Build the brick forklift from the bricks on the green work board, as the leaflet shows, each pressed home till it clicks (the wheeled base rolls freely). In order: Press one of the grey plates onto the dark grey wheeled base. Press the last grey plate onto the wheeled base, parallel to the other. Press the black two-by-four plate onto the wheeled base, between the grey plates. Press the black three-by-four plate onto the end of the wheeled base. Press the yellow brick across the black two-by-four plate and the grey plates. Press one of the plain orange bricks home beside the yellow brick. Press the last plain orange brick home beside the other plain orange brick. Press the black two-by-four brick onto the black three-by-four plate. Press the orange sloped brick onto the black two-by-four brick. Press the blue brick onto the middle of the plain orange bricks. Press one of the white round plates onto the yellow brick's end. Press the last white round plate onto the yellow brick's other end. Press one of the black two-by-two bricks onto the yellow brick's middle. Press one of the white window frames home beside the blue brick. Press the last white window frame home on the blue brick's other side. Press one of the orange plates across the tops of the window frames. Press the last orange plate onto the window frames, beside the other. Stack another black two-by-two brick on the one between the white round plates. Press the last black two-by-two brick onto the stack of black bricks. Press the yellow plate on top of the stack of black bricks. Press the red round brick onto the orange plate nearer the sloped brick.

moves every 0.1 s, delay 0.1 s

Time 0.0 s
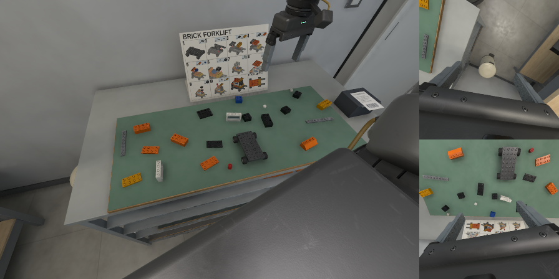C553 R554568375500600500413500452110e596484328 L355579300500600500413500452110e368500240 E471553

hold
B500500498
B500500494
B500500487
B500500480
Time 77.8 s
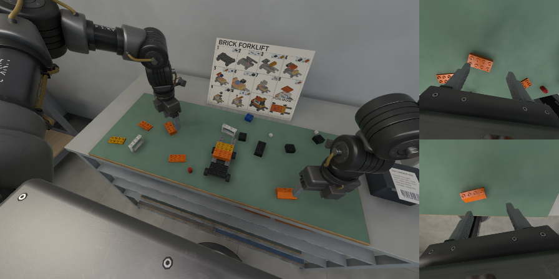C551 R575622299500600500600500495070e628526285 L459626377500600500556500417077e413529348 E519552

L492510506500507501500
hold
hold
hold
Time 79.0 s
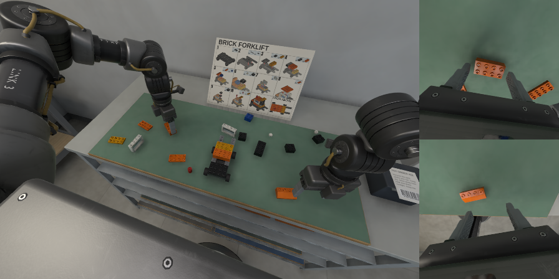C551 R575622299500600500600500495070e627526285 L458636378499600500553500415077e413536349 E519552

L500508500
hold
hold
hold
L500500500500500499460
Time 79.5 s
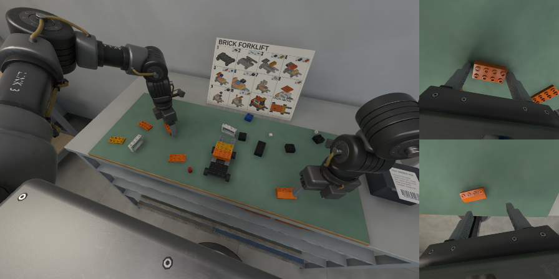C551 R575622299500600500600500495070e627526285 L458638378500600500553500415077e414538350 E519552

L500500500500500499460
L500500500500500500460
L500500499500500500460
L500500500500500500490
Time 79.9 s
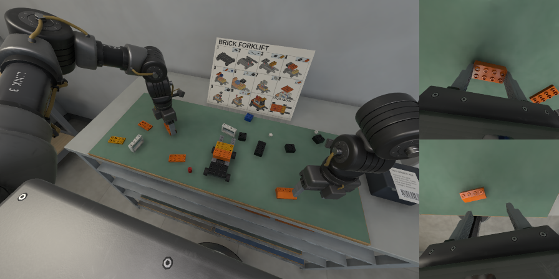C551 R575622299500600500600500495070e627526285 L458638378500600500553500415062e413538349 E519552

L500500500500499500490
L500500500500500500490
L500500499500500500500
hold
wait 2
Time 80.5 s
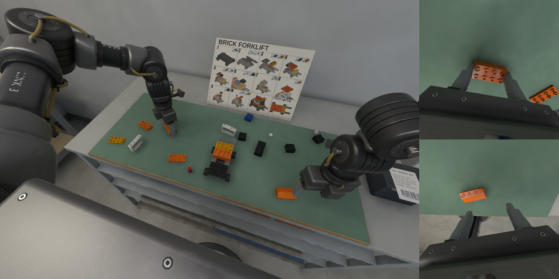C551 R575622299500600500600500495070e627526285 L458638378500600500553500415062e413538349 E519552

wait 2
L503492498500498500500
L507484494500495500500
L517477485500491500500
L527476474500488500500
L537476465500486500500
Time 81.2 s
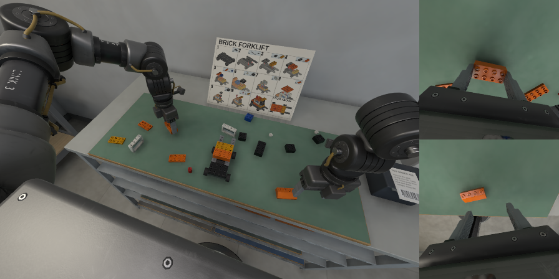C551 R575622299500600500600500495070e628526285 L464631373500600500562500421062e414534349 E519552

L541477461500485500500e526486504
L543480459499485501500e531485505
L544482459499485500500e534487505
L545484457499485500500e539489504
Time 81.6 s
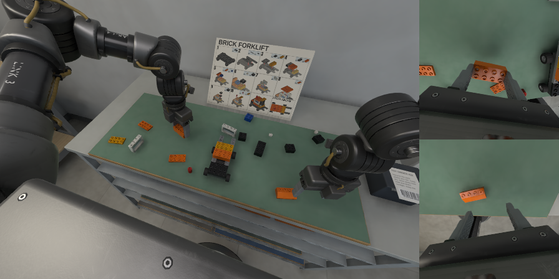C551 R575622299500600500600500495070e627526285 L480623358500600500576500435062e425529351 E519552

L545487457500484500500
L545490457500485500500
L545493457500485500500
L543498458499485500500
